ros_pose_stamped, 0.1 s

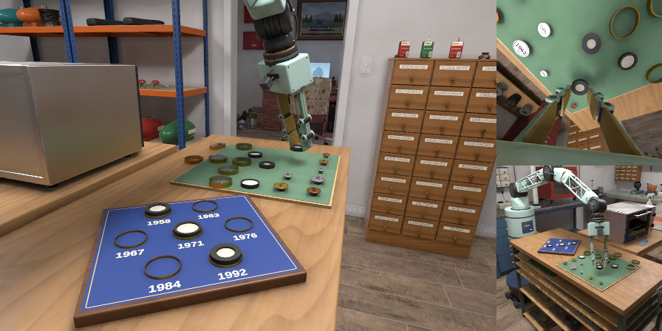R 1196 -116 940, 29 -21 -93, 62 79 2, 44. Base. Camera 291 -255 1155, 90 29 -31, 32 -95 2
pose: {position: {x: 1.1961, y: -0.1163, z: 0.9404}, orientation: {x: 0.323, y: 0.929, z: -0.052, w: 0.175}}
gripper: {position: 0.0443}
base: {forward: 0.0000, left: 0.0000, turn_left: 0.000}

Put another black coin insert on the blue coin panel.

pose: {position: {x: 1.1467, y: -0.1010, z: 0.9432}, orientation: {x: 0.365, y: 0.914, z: -0.064, w: 0.163}}
gripper: {position: 0.0387}
